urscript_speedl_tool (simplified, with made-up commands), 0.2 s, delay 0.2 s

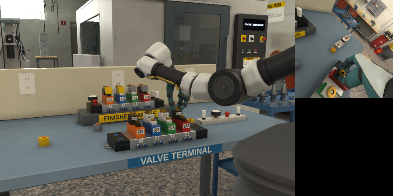R 112 209 1001, 0 100 0, 82 0 57, 17, tips 16 31 124, 25 63 126, 6 64 125, -10 43 56, -22 42 50. Base. Camera 323, 0 17 99, 100 0 0

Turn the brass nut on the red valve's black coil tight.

speedl(in_tool([0.002, 0.003, 0.000, -0.02, -0.01, 0.47]), a=5)
rq_move(250)
set_thumb([0.000, 0.000, 0.000])
set_index([-0.002, -0.007, -0.004])
set_middle([0.000, 0.000, 0.000])
set_ring([0.000, 0.000, 0.000])
set_little([0.000, 0.000, 0.000])
set_base([0.000, 0.000, 0.00])
